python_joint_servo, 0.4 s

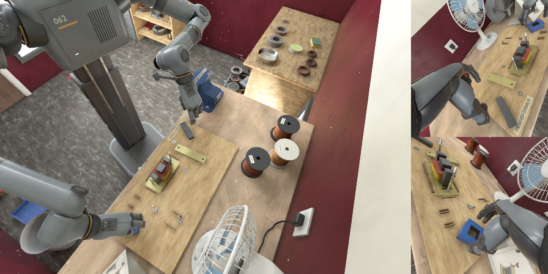R joints 44 66 -59 84 101 -41 -38, 617 -310 58, 0 0 -100, 65 76 0, 64, tips 17 7 124, 27 88 125, 6 88 124, -13 41 66. L joints 28 57 -50 134 27 -75 58, 490 109 166, 0 0 -100, -97 26 0, 35, tips 17 -11 112, 27 -82 114, 6 -44 75, -13 -40 67. Torso joints 788. Camera 840 -206 790, -32 40 -86, 72 69 5
right.servo_j([0.763, 1.160, -1.032, 1.461, 1.760, -0.707, -0.656])
right.gripper.move(0.064)
right.move_thumb(0.017, 0.007, 0.124)
right.move_index(0.027, 0.088, 0.125)
right.move_middle(0.006, 0.088, 0.124)
right.move_ring(-0.013, 0.041, 0.066)
left.servo_j([0.482, 1.000, -0.864, 2.332, 0.465, -1.308, 1.010])
left.gripper.move(0.035)
left.move_thumb(0.017, -0.011, 0.112)
left.move_index(0.027, -0.082, 0.114)
left.move_middle(0.006, -0.044, 0.075)
left.move_ring(-0.013, -0.040, 0.067)
torso.move(0.788)

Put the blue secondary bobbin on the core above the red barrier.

right.servo_j([0.741, 1.109, -1.033, 1.400, 1.756, -0.689, -0.700])
right.gripper.move(0.065)
right.move_thumb(0.017, 0.006, 0.124)
right.move_middle(0.006, 0.087, 0.124)
right.move_ring(-0.013, 0.041, 0.067)
left.move_thumb(0.017, -0.012, 0.112)
left.move_index(0.027, -0.081, 0.113)
